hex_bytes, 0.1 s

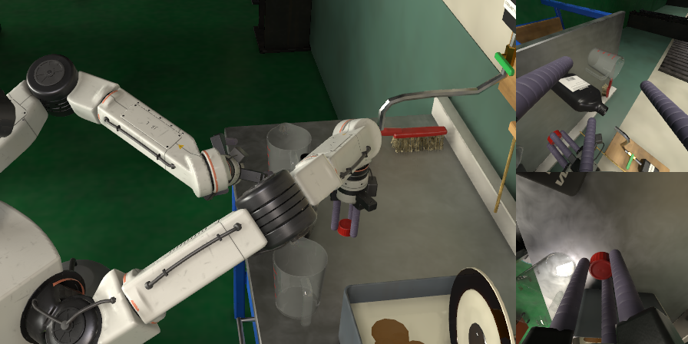R 216 1101 1225, 0 100 0, 49 0 87, 38. L -25 1000 1306, 28 56 78, -32 -71 62, 116. Camera 1233, 1 61 79, 100 -1 0

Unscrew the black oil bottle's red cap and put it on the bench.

7EC7FA9238057DF866BD08998D77B7800800800000
